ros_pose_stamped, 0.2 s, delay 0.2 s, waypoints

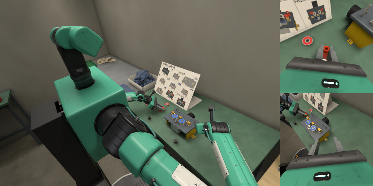R 493 -224 197, 41 62 -66, 83 -56 0, 50. L 549 192 28, 55 -54 -63, -70 -71 0, 19. Base. Camera -4 -575 851, 37 74 -56, 82 -54 -18
right_pose: {position: {x: 0.4929, y: -0.2238, z: 0.1972}, orientation: {x: -0.805, y: -0.429, z: -0.360, w: 0.195}}
right_gripper: {position: 0.0501}
left_pose: {position: {x: 0.5493, y: 0.1921, z: 0.0277}, orientation: {x: 0.836, y: -0.342, z: 0.397, w: 0.161}}
left_gripper: {position: 0.0191}
base: {forward: 0.0000, left: 0.0000, turn_left: 0.000}

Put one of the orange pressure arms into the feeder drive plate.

right_pose: {position: {x: 0.4931, y: -0.2242, z: 0.1970}, orientation: {x: -0.805, y: -0.429, z: -0.360, w: 0.195}}
left_pose: {position: {x: 0.5493, y: 0.1916, z: 0.0418}, orientation: {x: 0.834, y: -0.346, z: 0.397, w: 0.163}}
left_gripper: {position: 0.0099}
base: {forward: -0.0001, left: -0.0007, turn_left: 0.000}
